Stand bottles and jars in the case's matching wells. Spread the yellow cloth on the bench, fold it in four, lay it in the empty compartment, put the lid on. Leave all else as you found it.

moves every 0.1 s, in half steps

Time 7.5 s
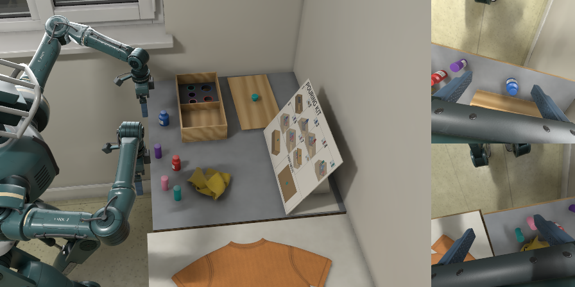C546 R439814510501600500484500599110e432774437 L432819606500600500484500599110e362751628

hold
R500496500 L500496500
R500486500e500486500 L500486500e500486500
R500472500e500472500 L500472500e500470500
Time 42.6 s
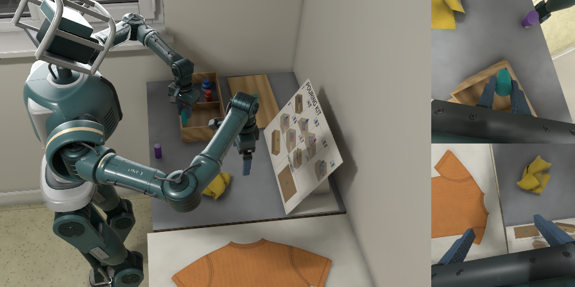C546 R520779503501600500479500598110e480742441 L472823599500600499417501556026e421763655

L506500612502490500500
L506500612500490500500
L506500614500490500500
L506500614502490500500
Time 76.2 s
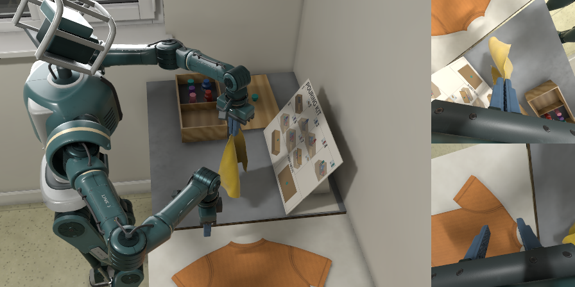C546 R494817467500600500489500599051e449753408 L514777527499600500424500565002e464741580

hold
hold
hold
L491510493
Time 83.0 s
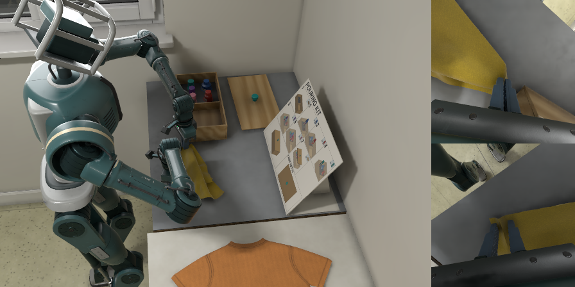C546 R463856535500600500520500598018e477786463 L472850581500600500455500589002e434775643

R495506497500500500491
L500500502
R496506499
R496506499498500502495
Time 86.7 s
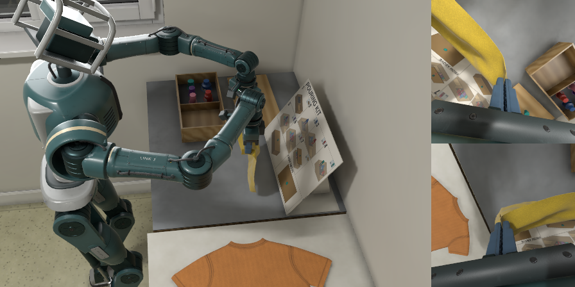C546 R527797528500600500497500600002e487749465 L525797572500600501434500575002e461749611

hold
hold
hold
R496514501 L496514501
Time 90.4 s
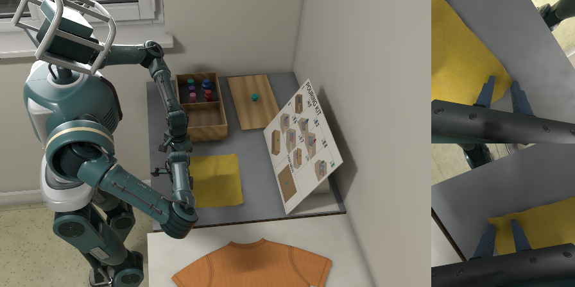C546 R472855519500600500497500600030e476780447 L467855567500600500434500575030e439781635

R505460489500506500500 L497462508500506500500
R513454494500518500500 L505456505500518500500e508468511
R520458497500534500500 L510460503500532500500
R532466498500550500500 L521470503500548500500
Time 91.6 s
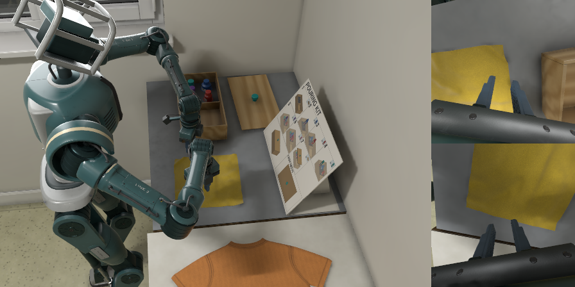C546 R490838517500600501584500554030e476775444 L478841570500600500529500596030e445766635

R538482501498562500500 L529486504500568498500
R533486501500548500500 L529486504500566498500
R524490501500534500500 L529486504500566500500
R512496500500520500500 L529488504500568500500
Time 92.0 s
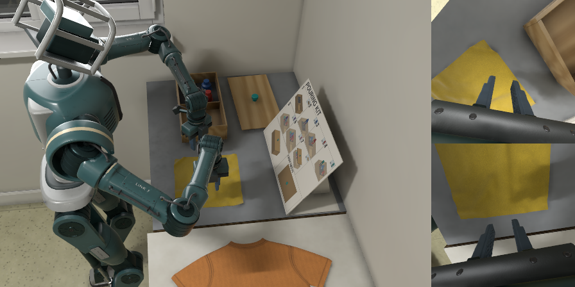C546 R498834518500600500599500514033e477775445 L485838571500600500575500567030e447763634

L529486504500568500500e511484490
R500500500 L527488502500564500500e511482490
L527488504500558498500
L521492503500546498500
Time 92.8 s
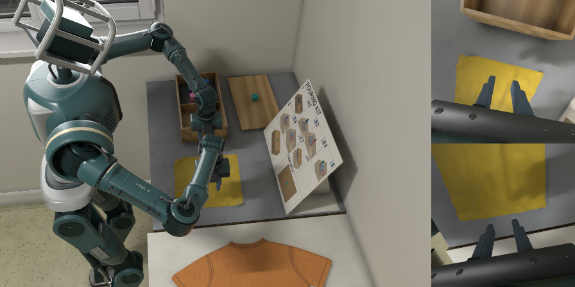C546 R499834517500600500599500511033e477775445 L493834572500600500599500511030e450759631

hold
R498514500 L500514498
R498528502 L500530498
R497548505500502500500 L497548494500502500500
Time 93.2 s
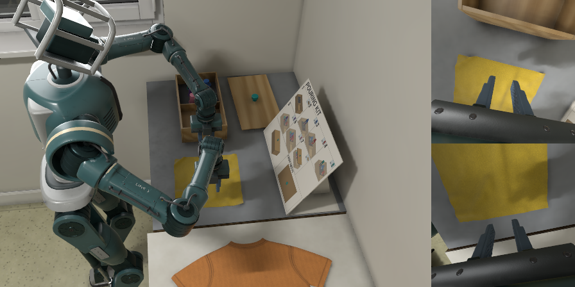C546 R498837518500600500599500511033e477776446 L492837572500600499599500511030e450761631

R495560505500504500500 L497560494
R493566505 L497566494502504502500
R495562505500502498500 L499564494e507530477
R496554503500502498500 L497556494500502500500e504524483
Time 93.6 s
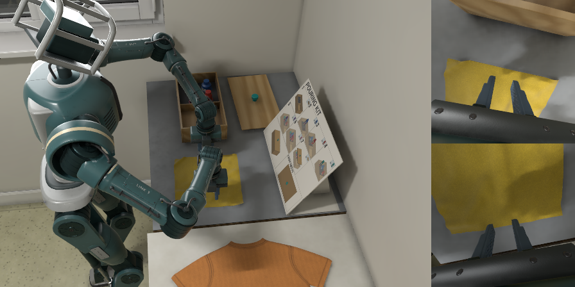C546 R498848519500600500600500509033e475782448 L492848571499600500600501509030e451768627

R496542503 L497544496
R500526502 L500528500
R500516500 L500516500
R500508498500500500497 L500508500500500500503
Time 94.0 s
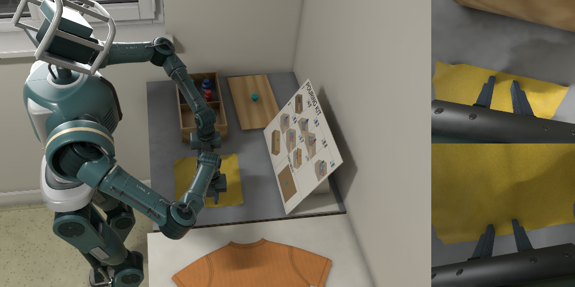C546 R497856519501600500600499508033e474785449 L492856570500600500600500509030e451771625

hold
hold
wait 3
R500508500
R500508500500500502494 L498506502500500500491
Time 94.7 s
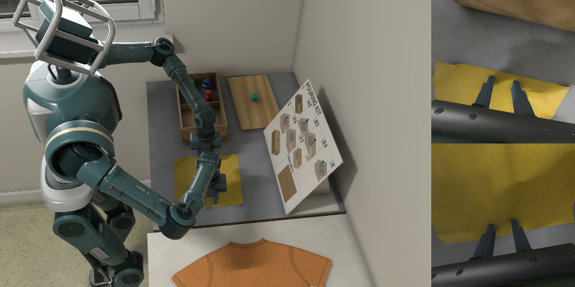C546 R497856519501600500600499508030e474785450 L492856570500600500600500509032e451771625

R500506502
R498508502500500502490 L499506504500500502490
L501506504500500502492
R498508502500500500492 L501506504500500500490
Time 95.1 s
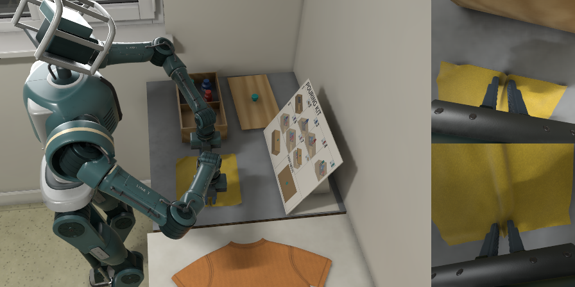C546 R497856520500600500600500508017e474785450 L492856571500600501600500509015e451771625

L499506504500500500493
R496508503500500502495 L497506505500500500494
L499506504
R498508502 L499506504
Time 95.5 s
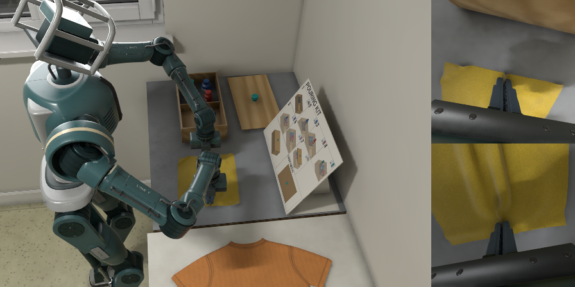C546 R497856520500600500600500508002e474785450 L492856571500600500600499509003e450771626

hold
hold
R498508502500500500490 L499506504500500502500
hold
hold
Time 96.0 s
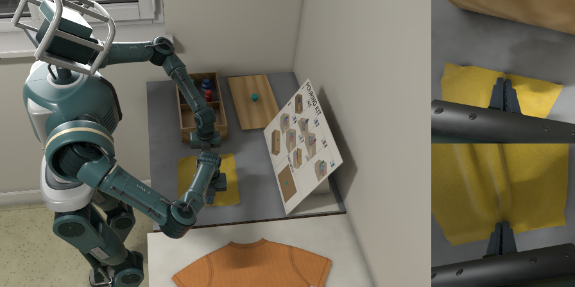C546 R497856520501600500600499508002e474785451 L492856571500600500600500508003e450771626

R502496500500500502500 L503496504
R506482501 L507482505
R514458500e512474498 L514456502500500500495
R520438501 L520436501
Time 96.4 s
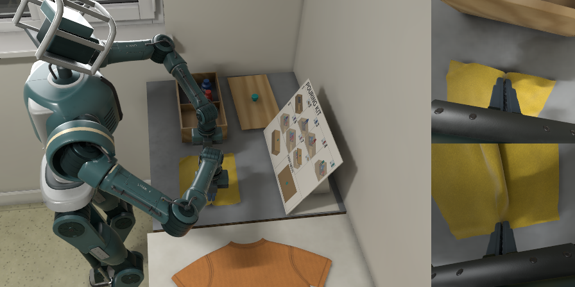C546 R499850520500600500600500508002e476783450 L494850572500600500600500508002e450769627

R530424500500500502500 L529424502
R536422499 L535422503
R544422500 L543422504
R549428501 L547426503e514460488
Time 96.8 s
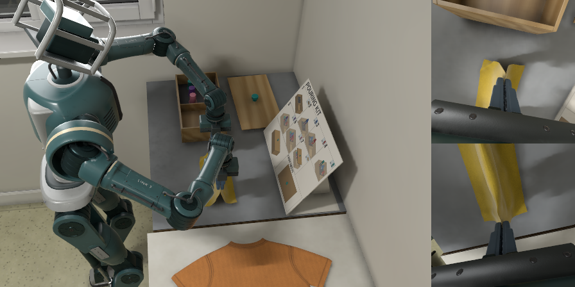C546 R506836520499600500600501508002e479775450 L500836572500600500600500508002e452761627

R546440500 L545438504e516466484
R536454499 L537452503e509476489
R514476498 L514476502e503488495
R492496497 L494496499
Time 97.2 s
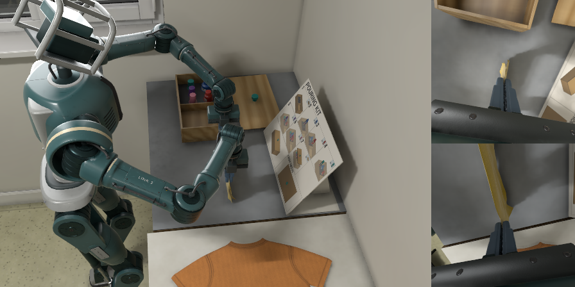C546 R512825520499600500600501508002e481770452 L507825573499600500600500508002e455756624

R469518496 L471518498
R457530494 L457530496
R447536493 L447536493
R443536494 L443536494
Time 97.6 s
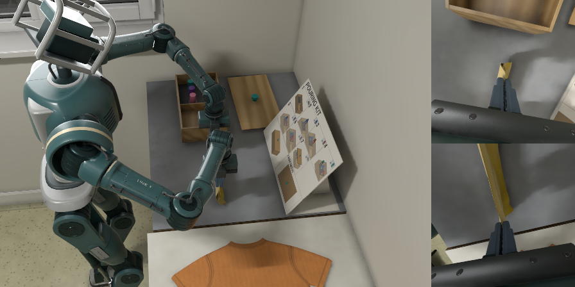C546 R505831519499600500600501508002e479773449 L499830572500600500600500508002e452758628

R441538494 L441538494
R443542494 L443542494
R445546496 L447546493e488516514
R447548495 L447550495498500502500
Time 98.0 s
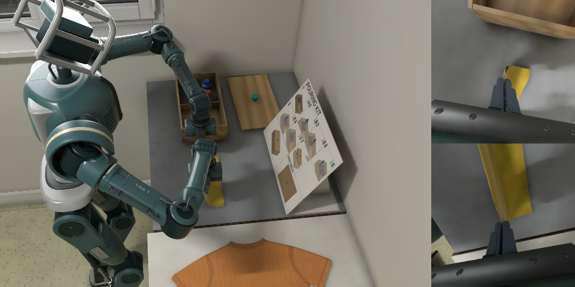C546 R493840518499600500600501508002e476778445 L487839570500600501600500508002e449762631

R449548493 L449548495
R449546493 L449546495
R449542495 L449544495
R451538495 L451540495
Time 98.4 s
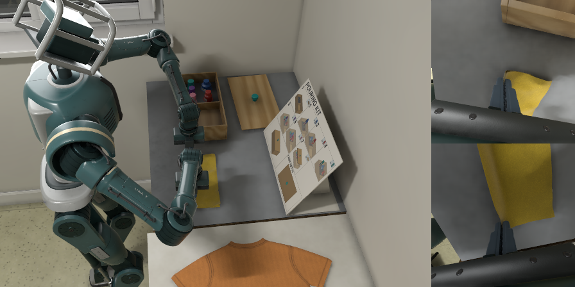C546 R482849517499600500600501508002e472783443 L477849569499600500600501508002e447767633

R457532496 L457534496
R463526497 L463526497
R473520498500500502500 L471518496
R482512499 L482512499
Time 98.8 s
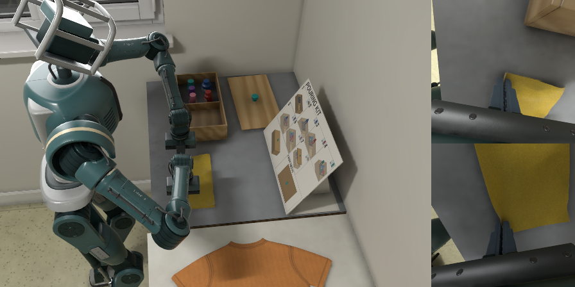C546 R474855516499600500600501508002e470786442 L469855569499600500600501508002e445771634

R490506497
hold
L500502500
hold
R500502500500500500510 L500502500500500500510
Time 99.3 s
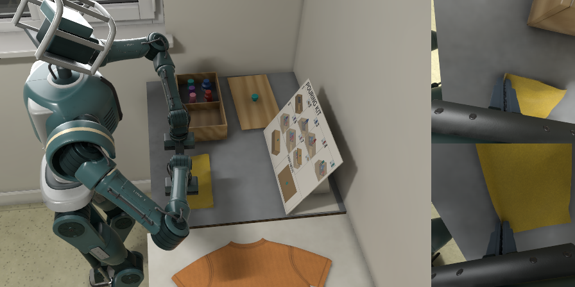C546 R473856516499600500600501508002e470787442 L468856569499600500600501508002e444771634

L498500500
R498502500500500500520 L496500499500500500520
R494500499 L494500499
R490500499500500500507 L490500499500500500507
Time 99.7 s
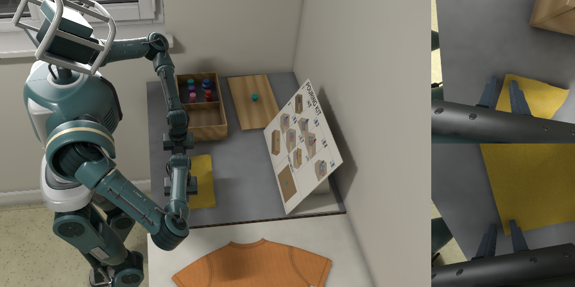C546 R472856516499600500600501508028e469787442 L467856568500600500600500508028e444772634

R490496497 L488496500
R490490497500502500504 L488488502500500500503
R498476498498506502500 L490476501500494498500e499484508
R512464502499514504504 L492464497499484496505
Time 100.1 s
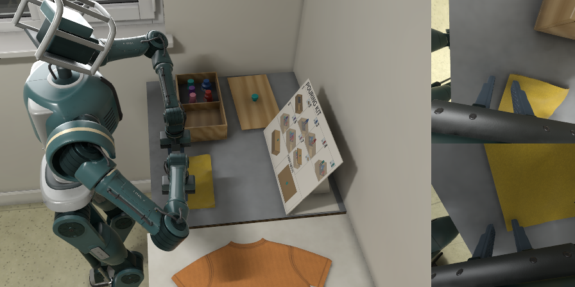C546 R470853515499600500600501506032e469786441 L465853569500600500599500510031e443770635

R540460513495530507500 L494460487497468492500
R566462525493548509505 L497462476496454488504
R584464537492560513500 L498466470496442486500
R591466542490564514505 L499466466496434484506
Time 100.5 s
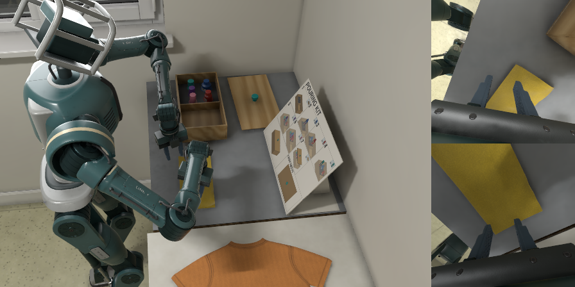C546 R485844521490599497595509469045e474784448 L464844564510600499589492546044e443770636

R589468546490568514500 L499468464496430484500
R575470548491568511506 L501472462494432487505e516518469
R549476548489568508500 L506476459492432489500e519520463
R523482547488568502506 L510482456491432493506e518526459
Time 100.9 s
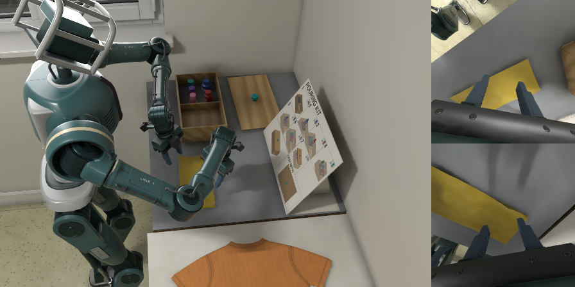C546 R498838531480598497567512427056e479782462 L464838555519598502555488583055e446774630

R501486548488566500500 L514486456489432495500e514532458
R489488548486566498500 L516488453488432498503e512530456
R484490545486562498500 L516490453486434498500e510528456
R485492540488556498500 L514492458488440500500e509526460
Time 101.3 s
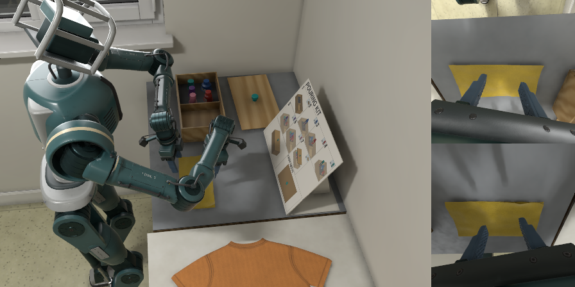C546 R496836541480598497527503404058e480783472 L467836546520598502509496600060e449780621

R490494530492542497500 L512494468492454499500
R493496519496526499503 L509494479494470499500
R495498509498512500500 L505496489496486499500
L502500498
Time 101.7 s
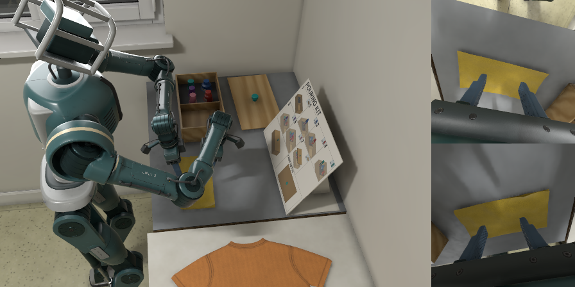C546 R495835545480598498510499400061e479784475 L469835542520598502490500599060e450784616

L500500500500500500500
hold
L500500500
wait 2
R500520500 L506518501
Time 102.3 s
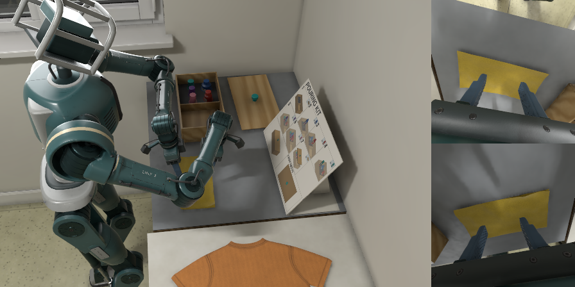C546 R495835545480598498510500401061e479784475 L469835542520598502490500599060e450784616

R498542500500502500500 L512540502500502500500
R496564501 L517562506
R498574502502504500500 L521572505500504500500
R498570502 L517568506
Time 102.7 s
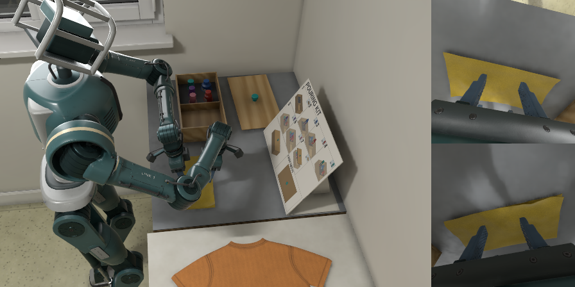C546 R494847545480598498508500400061e477788476 L472846543519598502491499600060e448788615

R498556500 L512556502e492514499
R498534500 L506538501e496508499
R500520500 L502524500
R502510500 L500512500
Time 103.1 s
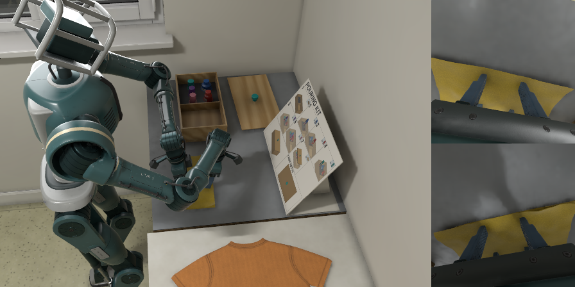C546 R494855545480598499508500400061e475791477 L474856543520598502492500600060e446790614

R500506500500500498497 L500504500
R500506500500500498496
hold
R500504498500500502503
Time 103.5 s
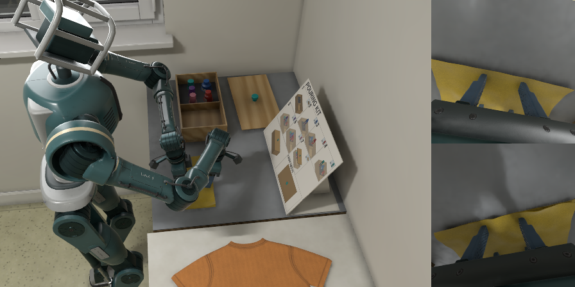C546 R494855545481598499508500400057e475791478 L474856543520598502492500600060e446790614

hold
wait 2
R500506498
R498506498498500500490 L498504500500500500490
L496504501
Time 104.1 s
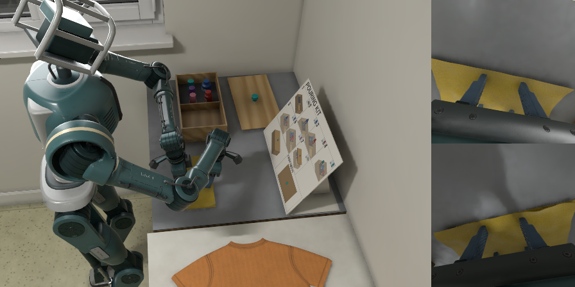C546 R494855545480598498508500400056e475791478 L474856543520598502492500600060e446790614

R498506498498500500490 L496504501498500500490
R497506496500500500490 L496504501500500500490
R495506497500500500490 L496504501500500500490
R495506497500500500490 L496504501500500500490
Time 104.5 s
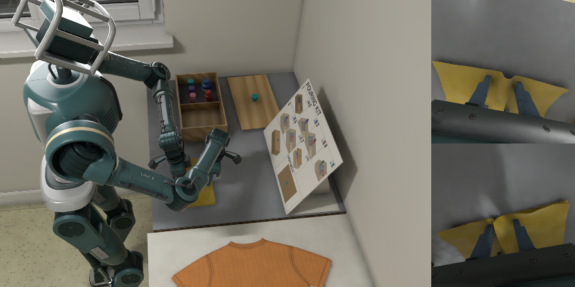C546 R494855545481598498508500400036e475791477 L473856543520598502492500600040e446791615

R496506499498500500490 L496504501500500500490
R496506499498500500490 L496504501500500502490
R496506499498500502490 L496504501500500502490
R495506497500500502490 L496504501500500502490
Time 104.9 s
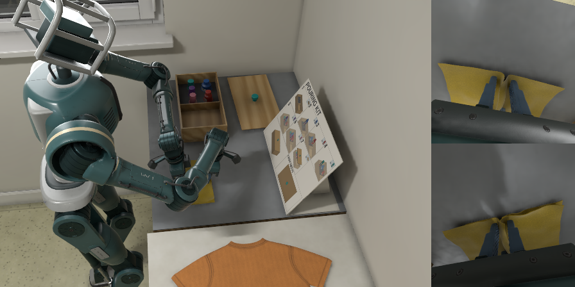C546 R493855545481598498508499400017e475791478 L473856543520598502492500600020e446791615

R495506497500500500492 L496504501500500500490
R497506496500502500494 L494504501500500500490
R497506496 L494504501500500500495
R497506496 L496504501500500502500
